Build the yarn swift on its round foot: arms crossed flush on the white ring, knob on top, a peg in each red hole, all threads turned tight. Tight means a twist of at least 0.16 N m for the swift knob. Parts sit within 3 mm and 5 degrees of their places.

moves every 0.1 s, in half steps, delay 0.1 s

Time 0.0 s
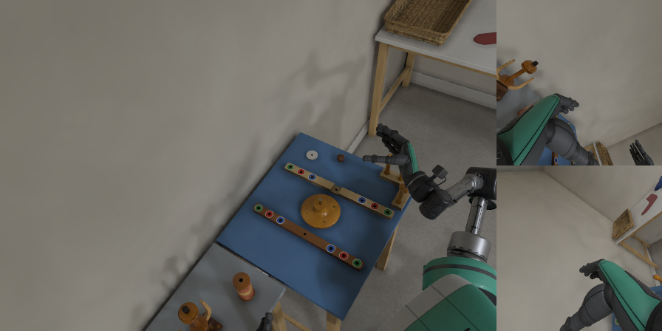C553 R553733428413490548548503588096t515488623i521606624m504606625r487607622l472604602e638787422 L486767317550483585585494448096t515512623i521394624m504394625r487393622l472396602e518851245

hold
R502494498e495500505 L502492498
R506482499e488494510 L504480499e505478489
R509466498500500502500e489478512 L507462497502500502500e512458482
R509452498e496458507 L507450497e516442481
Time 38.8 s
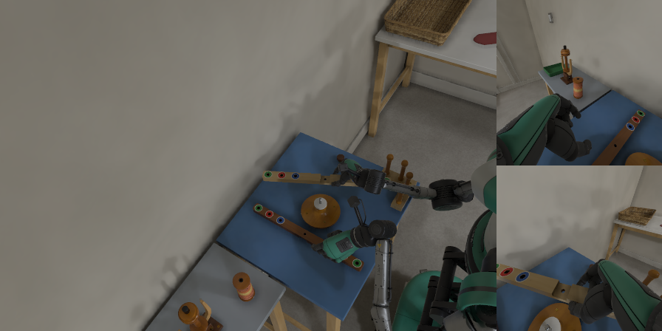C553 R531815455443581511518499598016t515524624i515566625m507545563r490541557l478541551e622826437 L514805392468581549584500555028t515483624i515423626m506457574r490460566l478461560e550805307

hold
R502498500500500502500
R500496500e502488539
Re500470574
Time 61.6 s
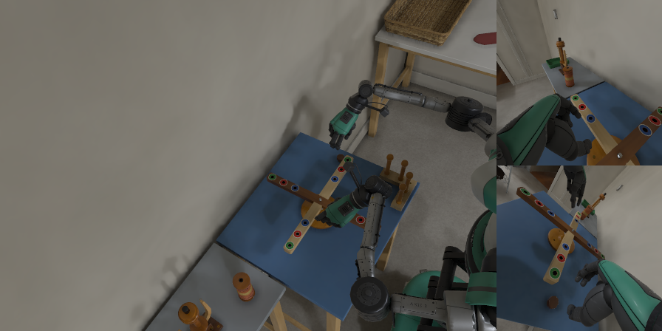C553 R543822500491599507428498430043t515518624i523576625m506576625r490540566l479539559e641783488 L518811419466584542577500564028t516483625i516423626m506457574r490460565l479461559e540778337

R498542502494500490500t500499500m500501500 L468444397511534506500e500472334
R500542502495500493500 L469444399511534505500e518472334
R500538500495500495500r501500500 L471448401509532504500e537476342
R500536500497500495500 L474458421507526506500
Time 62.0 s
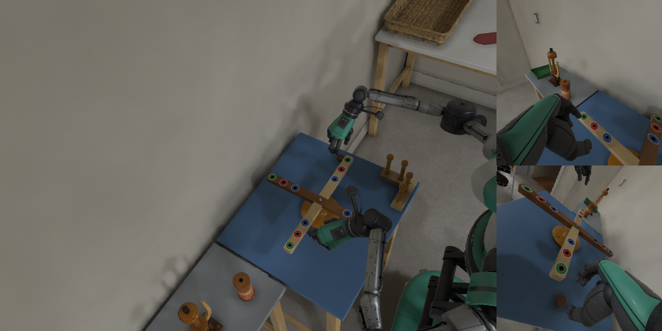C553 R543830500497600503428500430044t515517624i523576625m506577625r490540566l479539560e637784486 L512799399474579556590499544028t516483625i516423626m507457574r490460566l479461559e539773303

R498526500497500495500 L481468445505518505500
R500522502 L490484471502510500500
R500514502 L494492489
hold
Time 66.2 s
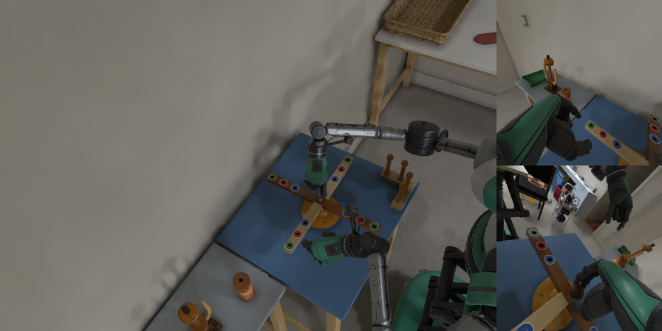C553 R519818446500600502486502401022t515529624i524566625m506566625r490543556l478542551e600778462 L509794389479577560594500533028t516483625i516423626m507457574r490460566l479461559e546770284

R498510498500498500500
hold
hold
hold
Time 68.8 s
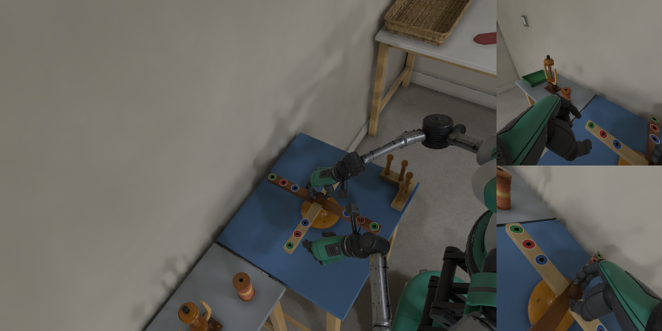C553 R518823444500600500408500540022t517529624i525566625m506565625r490543556l478542551e617787475 L509794389479577561594500533028t516483625i516423626m507457574r490460566l479461559e546770284

R499502504502622498500
R499504504500622498500
R501504504500614498500t500513497i499495499m500497499e430478417
R501504504503580497500t501504499i500499500m500499500e449464444
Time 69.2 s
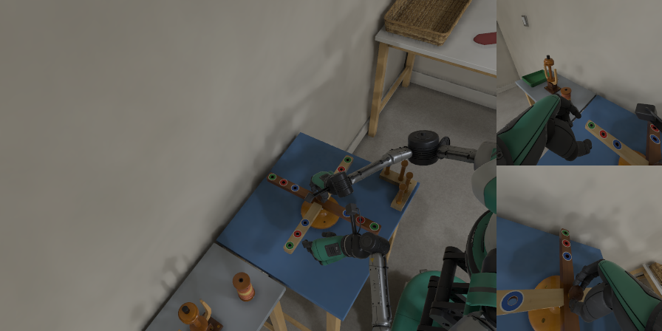C553 R518823444499600500468499595022t515527624i524564624m506564624r490543556l478542551e603789461 L509794388479577560594500533028t516483625i516423626m507457574r490460566l479461559e546770284

R501502504503544497500t502500500i500501500m500501500e472466471
R501504504500518498500t502499500i500502500m500502500
R502502502t502499500i500503500m500503500
Ri500503500m500503500
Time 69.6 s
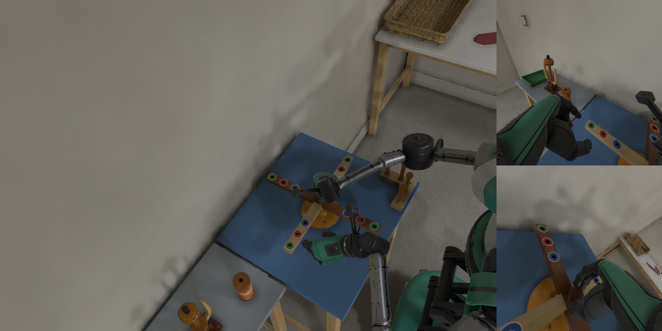C553 R518823445499600502497498600027t515523625i524566625m506565624r490543556l478542551e596783454 L509794389479577560594500533028t516483625i516423626m507457574r490460566l479461559e546770284

Ri500501500
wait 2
R500500500500492500500t501502499
R500498502500454500500e523482546
R500498502500412500500
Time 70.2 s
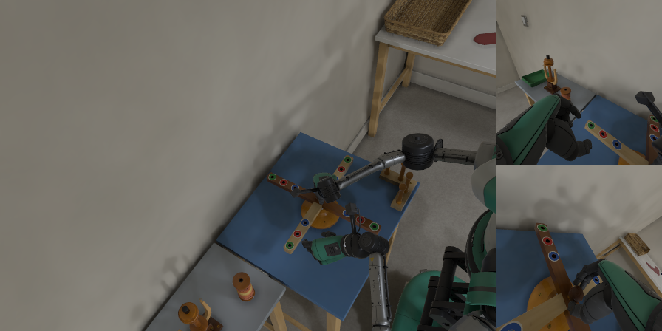C553 R518823444499600501495499600029t516523625i524567625m506568624r490543556l478542551e597783454 L509794389479577560594500533028t516483625i516423626m507457574r490460566l479461559e546770284

R501498504500388500500e568484593
R503500503498380500500t500502500
R502498502498378500500
R500498500500378500500
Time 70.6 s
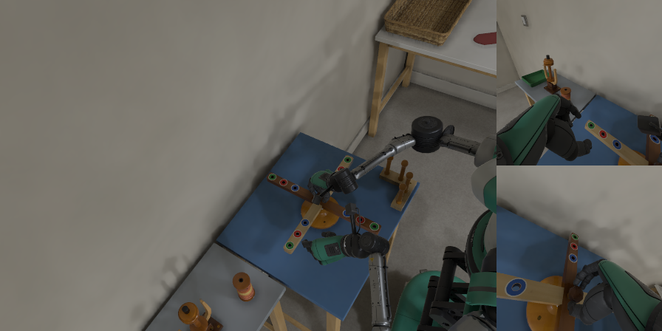C553 R518824444500600501433499574030t517523624i524567625m506568624r490543556l478542551e608781470 L509794389479577561594500533028t516483625i516423626m507457574r490460566l479461559e546770284

R500496500500382500500
R500496500498384502500
R500496500496388501500t499500500
R500498500498392502500
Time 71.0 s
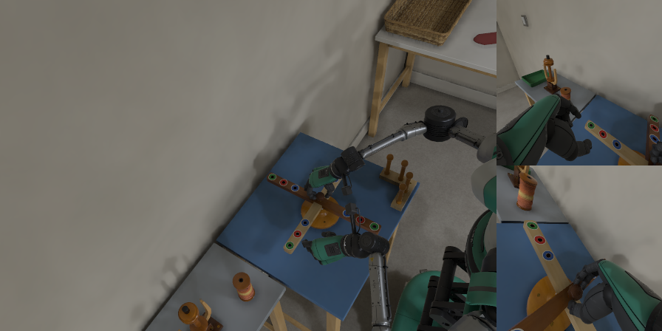C553 R518823444501600502400501501028t517525624i524568625m506568624r490543556l478542551e619781479 L509794389479577561594500533028t516483625i516423626m507457574r490460566l479461559e546770284

R500498498498392502500
R500498498498390502500t500499500i500498500
R500498498496390501500t499504501i499501501m500497501r500498510l501497509
R498498498498390502500
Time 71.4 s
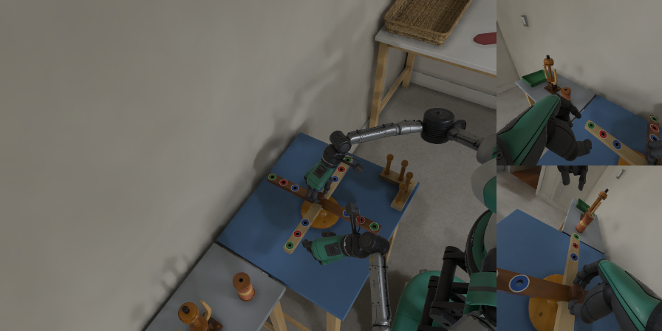C553 R518824445501600502426502433029t516525624i525569625m506568625r490543556l478542551e616782476 L509794389479577560594500533028t516483625i516423626m507457574r490460566l479461559e546770284

R498498498498400502500t499505500i499501500m500501500
R499496496500430502500t500506500
R501496496500474500500t500507498i500496499m500497499
R500498498502532500500t500513496i500493498m500493498r500500498l500500498e529506535
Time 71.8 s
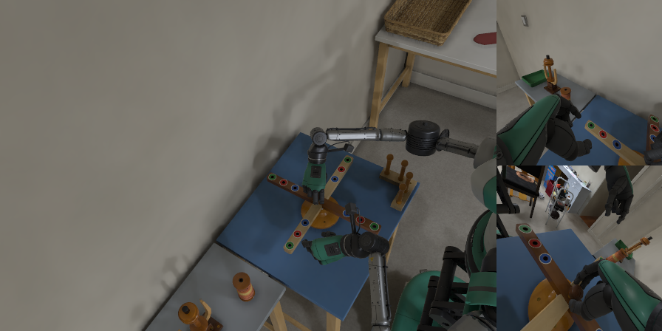C553 R517823444500600501482501402027t516527625i524570625m506568625r490541566l479539560e601779462 L509794389479577560594500533028t516483625i516423626m507457574r490460566l479461559e546770284

R500498500502576498500t501520493i499490498m500490497r500500497
R502498500502600500500l501500497
R500498500502608500500r500500497l501501497
R500498500502608500500t503518495r500500497
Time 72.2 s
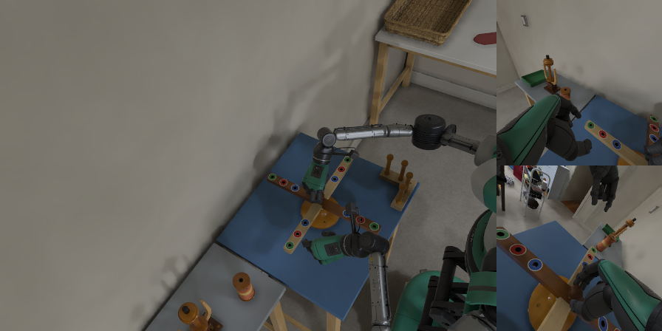C553 R517823444501600502445502416022t514528624i524566625m506565624r490541563l479539558e610781472 L509794389479577560594500533028t516483625i516423626m507457574r490460566l479461559e546770284

R500498500500608500500m500492498l500500498
R500500500500606502500r500500497l500500498
R498500500500608502500
R498500500500610500500r500501497l500501498
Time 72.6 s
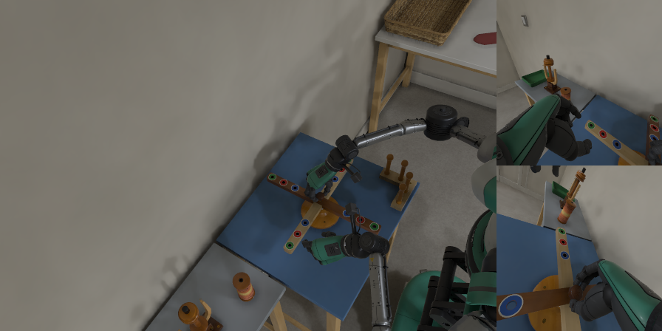C553 R518823444500600501403501475022t515528625i524566625m506564625r490540560l479540555e620781479 L509794389479577560594500533028t516483625i516423626m507457574r490460566l479461559e546770284

R498500500500616498500
R498500500502620498500
R498502500502622498500t503519494r500501498l500501498
R498502500502622498500
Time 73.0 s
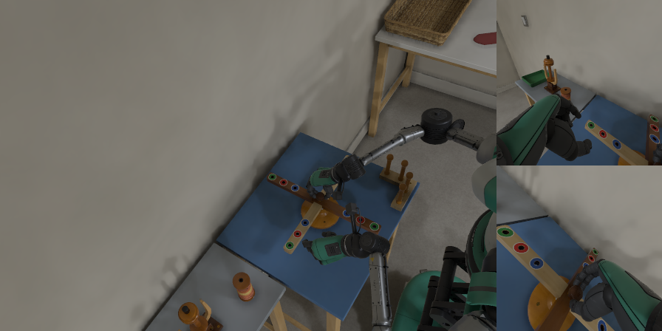C553 R518823444500600500413500550022t514528625i524565625m506564625r490541558l479541553e613781475 L509794389479577560594500533028t516483625i516423626m507457574r490460566l479461559e546770284

R498502500500622498500e423500413
R500502500500612498500t503514496i499496499m500496498e429486415
R500502500501580496500t501504500i500499500m500499500l500500501e450476438
R500502500501534496500t501499500i500501500m500501500r500500501
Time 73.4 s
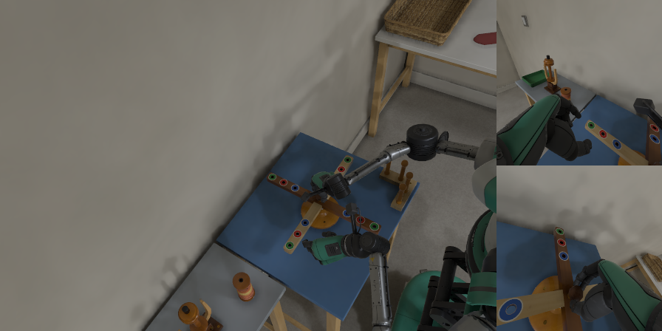C553 R518823444499600501477499597022t513527625i523565625m506564625r490542556l478542551e599781459 L509794389479577560594500533028t516483625i516423626m507457574r490460566l479461559e546770284

R500502502500468498500t501499500i500501500m500501500e514484528
R500500502500414498500t501498500i500502500m500501500
R502498502500386498500t501498500i500503500m500501500
R503500503498380500500t500498500m500503500 L502500500
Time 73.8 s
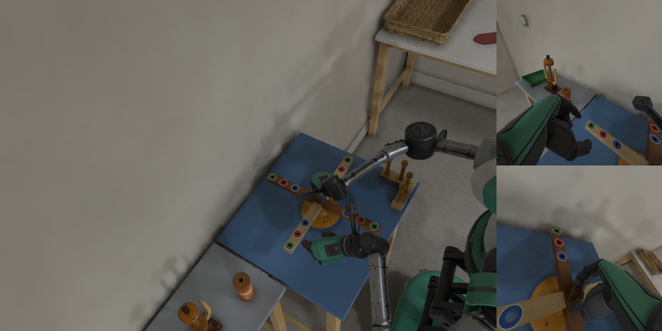C553 R517823444500600502466498594027t514525625i523566625m506566625r490542557l478542552e601778462 L509794389479577561594500533028t516483625i516423626m507457574r490460566l479461559e546770284

R502500502498380500500i500501500m500502500
R500498502498380500500i500499500
R500498500500384500500i500499500m500501500r500499502l501498502
R502498500498388500500i500501500r500499504l500499503e539496527
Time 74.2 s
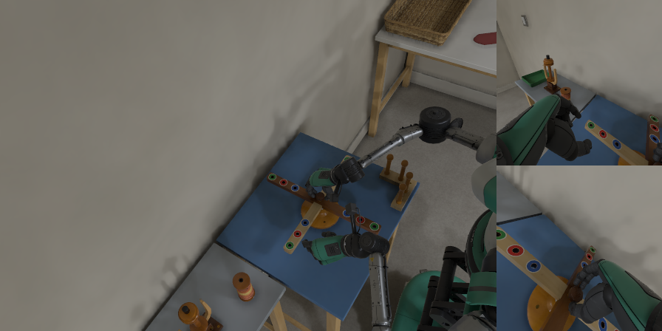C553 R517823444501600501408500538031t514523625i524568625m506568625r490542557l478542552e615778476 L509794389479577561594500533028t516483625i516423626m507457574r490460566l479461559e546770284

R502498500498394500500t501501499m500501500l501498505
R498496502498398502500
R500500502498398502500r500499505l500500503
R500498500496396499500l500500502
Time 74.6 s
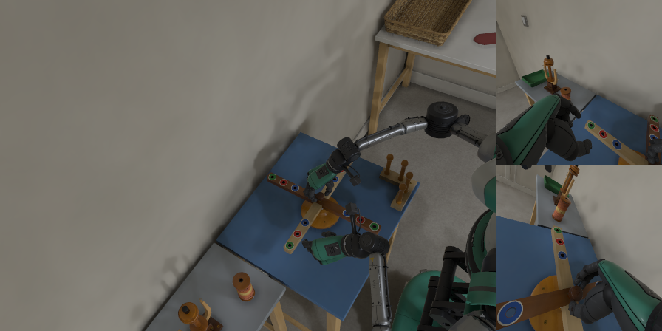C553 R518823444500600502406501466031t515524624i524569625m506569625r491541561l479539556e619778479 L509794389479577560594500533028t516483625i516423626m507457574r490460566l479461559e546770284

R500498498496394499500t500503500i500498500m500496500r499500504l500500503
R498500498498392502500t500504500i500497500m500495500
R498500498500396502500i500497500m500495500
R501500496500424502500t500500501i500497500m500495500
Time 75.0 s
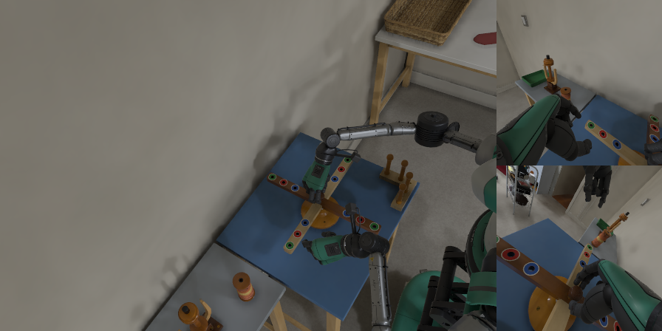C553 R517823444500600501452501412026t515526624i524568625m506566625r490540566l479539560e609780471 L509794389479577560594500533028t516483625i516423626m507457574r490460566l479461559e546770284

R501498496500462500500t500498500i500496500m500501500
R500500502502520498500m500501500e520502521
R501500504502568498500i500496501
R503500505502598500500t500502500i500501500
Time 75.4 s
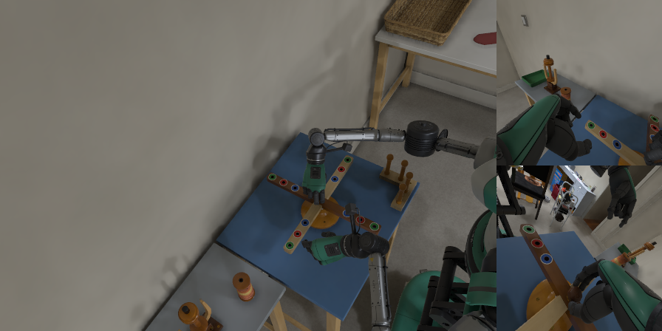C553 R517823444500600501479501402027t515523625i524564625m506565625r490540566l478539560e601777463 L509794389479577561594500533028t516483625i516423626m507457574r490460566l479461559e546770284

R503500503502608500500t500508499i499498499m500496499r500500499l500500499e583506571
R502500502502610500500t501514497i499494498m500493498r500500497l501500497
R500500500500606502500t501518495i499491497m500491496
R500500502500604502500t502516496r500500497
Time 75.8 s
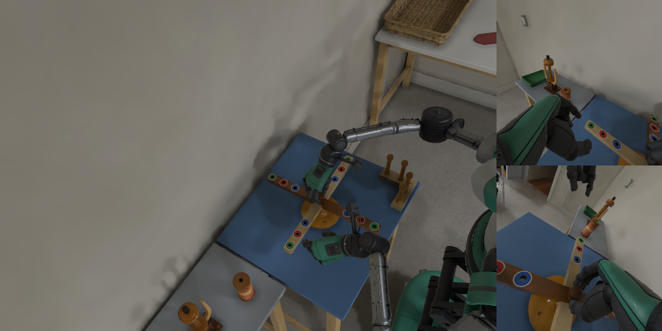C553 R518823444501600502421502439023t515527624i524565625m506565625r490540565l478539559e616779477 L509794389479577560594500533028t516483625i516423626m507457574r490460566l479461559e546770284

R500500502500602502500t502516496i498491498m499491497r500500497l501500498
R500500502502604500500i498491498l501500498
R500502500502610500500r500500497l500500498
R500502500502616500500r500501497l500500498
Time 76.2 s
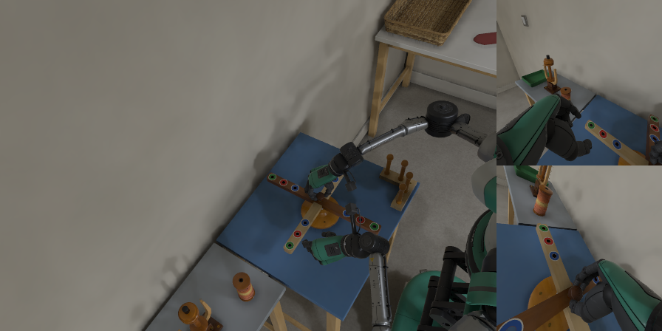C553 R518823444501600501400501505022t515527624i524564625m506564625r490540561l479540556e619777479 L509794389479577560594500533028t516483625i516423626m507457574r490460566l479461559e546770284

R500502500500620502500
R500502500500620500500t502517495r500501497l500501498
R500502500500620498500
R500504498500618498500t502516496i499493498m500493498e424498409
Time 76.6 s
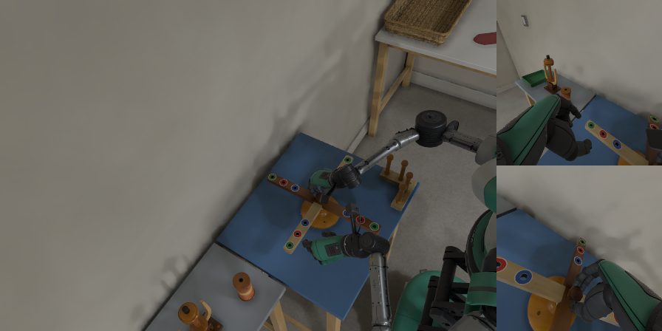C553 R518823444499600500435499576022t514527624i524564625m506563625r490541558l479540554e607779470 L509794389479577560594500533028t516483625i516423626m507457574r490460566l479461559e546770284

R500504498502594498500t501507499i500497499m500497499r500501500e443484426
R500504498502556498500t501500500i500501500m500501500r500500501l500499501e463478453
R500504498500526498500t501499500i500501500
Rt501498500i500502500m500501500
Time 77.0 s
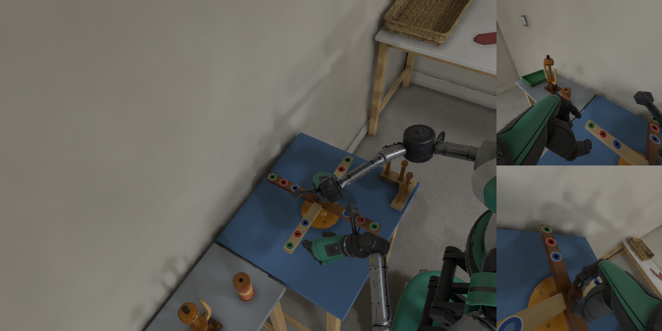C553 R517823444499600502493498600023t514526624i524564625m506564625r490541558l478540553e596777456 L509794389479577560594500533028t516483625i516423626m507457574r490460566l479461559e546770284

Rt501498500i500502500m500502500
Rt500497500i500503500m500503500
hold
R500498500498486500500t500499500i500502500m500502500r500500501
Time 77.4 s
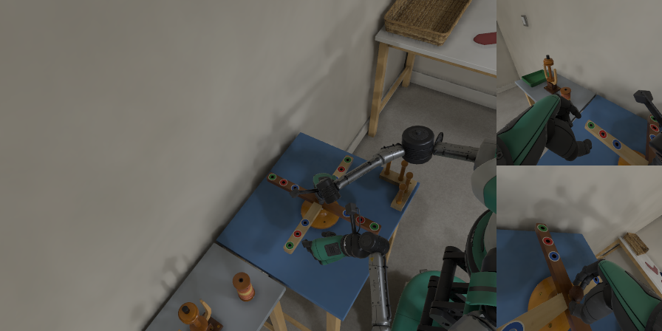C553 R517823444500600502497498600028t514523624i524567626m506567626r490541558l478540553e595776455 L509794389479577560594500533028t516483625i516423626m507457574r490460566l479461559e546770284

R500498502498444500500t501501500i500502500m500502500r500500502l501500502e532492550
R499498504500404502500
R502498502500384502500r500500502e572488592
R502498500500380500500r500500502l500500502
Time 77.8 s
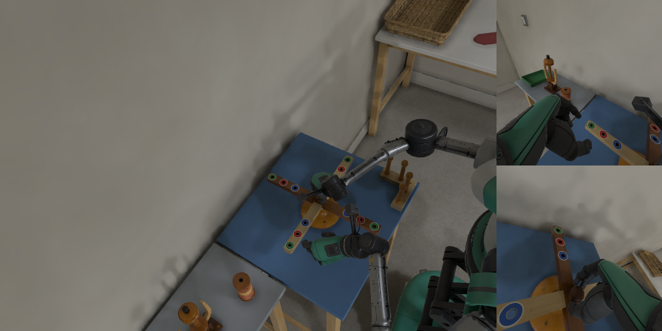C553 R517823444500600501464499593031t515523624i524570626m506569626r490541560l479540555e601775463 L509794389479577561594500533028t516483625i516423626m507457574r490460566l479461559e546770284

R500496500500378500500
R500496500498380500500r500500502l500500502e570496556
R500496500498386502500r500500502l500500502
R500496500498392502500r500500502e537490527
